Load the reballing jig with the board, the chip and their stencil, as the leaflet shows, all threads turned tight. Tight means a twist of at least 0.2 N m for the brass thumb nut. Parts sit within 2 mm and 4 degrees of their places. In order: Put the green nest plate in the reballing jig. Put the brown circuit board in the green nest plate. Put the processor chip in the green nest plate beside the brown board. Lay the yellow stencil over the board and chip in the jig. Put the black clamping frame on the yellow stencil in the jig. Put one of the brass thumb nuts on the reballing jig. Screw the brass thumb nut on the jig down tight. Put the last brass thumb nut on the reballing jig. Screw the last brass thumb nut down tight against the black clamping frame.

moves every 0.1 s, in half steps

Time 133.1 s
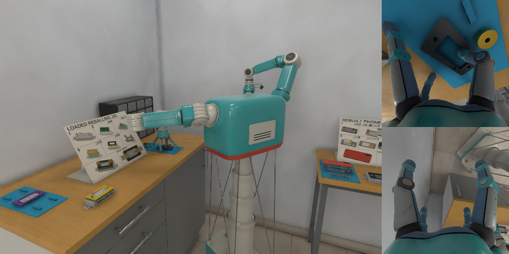C514 R604565677500600499416500446126t500427623i572500623m500572623r428500623e661494637 L456626605500600500525500597063t500538623i592500612m500462623r404500609e431565536

hold
L500492500
L500486500
L500482500
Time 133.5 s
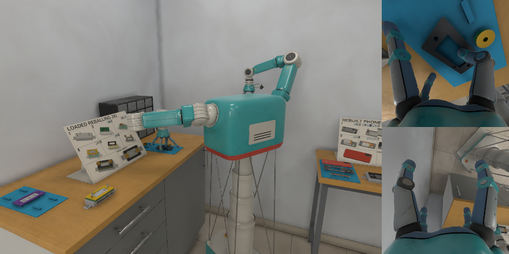C514 R604565677500600499416500446126t500427623i572500623m500572623r428500623e661494637 L456624605500600500525500597063t500538623i592500612m500462623r404500609e431564536

L499480502
L500480508
L497486516500498500500
L498490520
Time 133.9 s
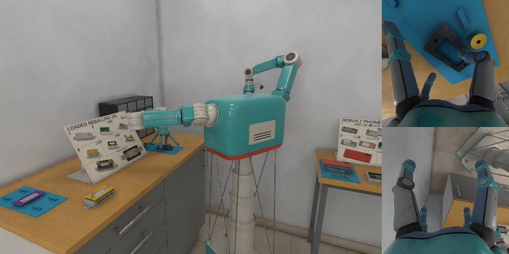C514 R604565677500600499416500446126t500427623i572500623m500572623r428500623e661494637 L455621607500600500524500597063t500538623i592500612m500462623r404500609e431563538

L496494520500498500500
L497494516500498500500
L499496510
L501496504
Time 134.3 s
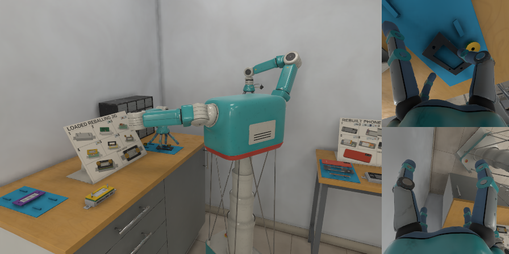C514 R604565677500600499416500446126t500427623i572500623m500572623r428500623e661494637 L455620610500600500523500597063t500538623i592500612m500462623r404500609e431564541

hold
hold
L501502502500496500500
L502506507500494500500
L502510507500494500500
